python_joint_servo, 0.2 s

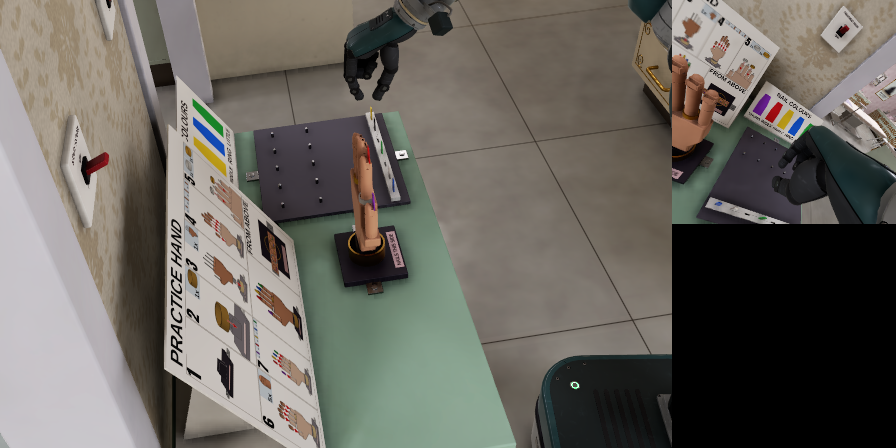R joints 117 56 -107 117 69 -67 66, 550 -149 186, 9 2 -100, 100 4 9, 4, tips 15 33 125, 16 61 126, 7 44 74, -9 40 66, -21 39 60. Torso joints 595. Base. Camera 527 902 905, 6 -72 -69, -100 -3 -6
arm.servo_j([2.038, 0.970, -1.859, 2.050, 1.196, -1.169, 1.146])
arm.gripper.move(0.004)
arm.move_thumb(0.015, 0.033, 0.125)
arm.move_index(0.016, 0.061, 0.126)
arm.move_middle(0.007, 0.044, 0.074)
arm.move_ring(-0.009, 0.040, 0.066)
arm.move_little(-0.021, 0.039, 0.060)
torso.move(0.595)
base.move(0.000, 0.000, 0.000)

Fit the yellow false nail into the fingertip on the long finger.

arm.servo_j([1.979, 1.096, -1.889, 2.067, 1.120, -1.106, 1.081])
arm.move_ring(-0.009, 0.040, 0.065)
